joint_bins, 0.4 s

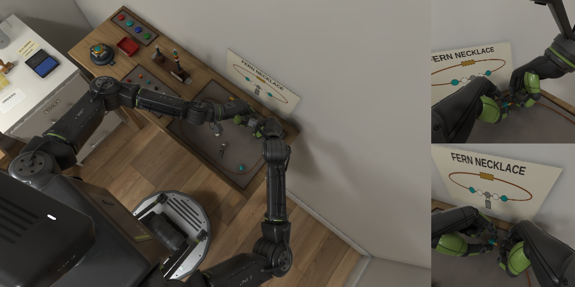R joints 52 29 -50 86 50 -62 52, 597 -79 921, -6 47 -88, 100 0 -6, 0, tips 18 38 107, 19 50 108, 7 44 66, -10 42 59, -22 41 54. L joints 67 26 -87 89 15 -30 96, 597 -49 937, 23 -59 -78, -92 13 -37, 3, tips 16 -34 125, 16 -60 126, 7 -44 66, -10 -42 59, -22 -41 53. Torso joints 444. Base. Camera 244 -186 1795, 23 20 -95, 65 -76 -1

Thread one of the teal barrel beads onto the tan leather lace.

128 128 128 128 128 128 128 0 128 128 128 128 128 128 128 128 128 128 128 128 128 128 128 127 125 129 128 127 125 128 0 128 128 128 128 128 128 128 128 128 128 128 128 128 128 128 128 128 128 128
